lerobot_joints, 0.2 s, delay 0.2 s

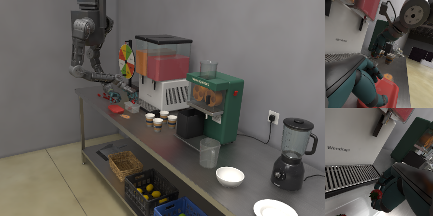R joints -10 12 -45 94 -42 -51 75, 378 -39 111, 18 7 -98, 98 -13 17, 24, tips 15 27 125, 24 66 125, 6 66 125, -10 40 64. L joints -32 6 -21 71 -34 37 73, 194 -1 67, 14 -84 -52, -97 0 -26, 40, tips 15 -19 124, 24 -75 126, 6 -74 125, -10 -41 66. Torso joints 735. Base. Camera 1067 -2419 941, -17 93 -34, 98 20 5
{"right_j1.pos": -10.3, "right_j2.pos": 12.0, "right_j3.pos": -44.7, "right_j4.pos": 93.5, "right_j5.pos": -42.4, "right_j6.pos": -51.0, "right_j7.pos": 74.9, "right_grip.pos": 25, "right_thumb_x.pos": 15.0, "right_thumb_y.pos": 27.0, "right_thumb_z.pos": 124.7, "right_index_x.pos": 23.9, "right_index_y.pos": 65.6, "right_index_z.pos": 125.2, "right_middle_x.pos": 6.0, "right_middle_y.pos": 66.2, "right_middle_z.pos": 125.3, "right_ring_x.pos": -10.2, "right_ring_y.pos": 40.3, "right_ring_z.pos": 64.3, "left_j1.pos": -31.7, "left_j2.pos": 6.2, "left_j3.pos": -21.4, "left_j4.pos": 71.2, "left_j5.pos": -34.2, "left_j6.pos": 37.2, "left_j7.pos": 73.3, "left_grip.pos": 42, "left_thumb_x.pos": 15.1, "left_thumb_y.pos": -19.4, "left_thumb_z.pos": 124.4, "left_index_x.pos": 24.0, "left_index_y.pos": -74.7, "left_index_z.pos": 125.7, "left_middle_x.pos": 6.4, "left_middle_y.pos": -74.1, "left_middle_z.pos": 124.9, "left_ring_x.pos": -9.8, "left_ring_y.pos": -40.6, "left_ring_z.pos": 66.0, "t1.pos": 735.3, "forward.pos": 0.0, "left.pos": 0.0, "turn_left.pos": 0.0}

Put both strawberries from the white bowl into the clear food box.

{"right_j1.pos": -7.3, "right_j2.pos": 10.8, "right_j3.pos": -47.0, "right_j4.pos": 91.0, "right_j5.pos": -39.6, "right_j6.pos": -55.8, "right_j7.pos": 73.8, "right_grip.pos": 22, "right_thumb_x.pos": 15.2, "right_thumb_y.pos": 29.4, "right_thumb_z.pos": 124.2, "right_index_x.pos": 23.6, "right_index_y.pos": 64.6, "right_index_z.pos": 124.8, "right_middle_x.pos": 6.0, "right_middle_y.pos": 64.7, "right_middle_z.pos": 124.7, "right_ring_x.pos": -10.2, "right_ring_y.pos": 40.1, "right_ring_z.pos": 63.7, "left_j1.pos": -31.8, "left_j2.pos": 6.3, "left_j3.pos": -21.4, "left_j4.pos": 71.4, "left_j5.pos": -34.2, "left_j6.pos": 37.1, "left_j7.pos": 73.4, "left_grip.pos": 42, "left_thumb_x.pos": 15.1, "left_thumb_y.pos": -18.7, "left_thumb_z.pos": 124.4, "left_index_x.pos": 23.9, "left_index_y.pos": -74.4, "left_index_z.pos": 125.7, "left_middle_x.pos": 6.4, "left_middle_y.pos": -74.0, "left_middle_z.pos": 124.9, "left_ring_x.pos": -9.8, "left_ring_y.pos": -40.6, "left_ring_z.pos": 65.7, "t1.pos": 734.8, "forward.pos": 0.0, "left.pos": 0.0, "turn_left.pos": 0.0}
